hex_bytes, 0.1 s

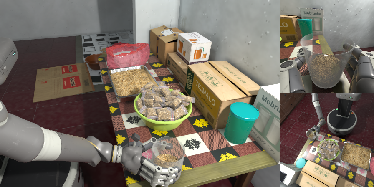R 102 609 471, 98 18 0, -1 1 -100, 100, tips 0 -65 176, 30 57 178, 0 58 178, -30 60 178. Camera 689, 0 56 83, 100 0 0

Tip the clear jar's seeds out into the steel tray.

9107E87D3800800800704800800800800800800800800800800800800
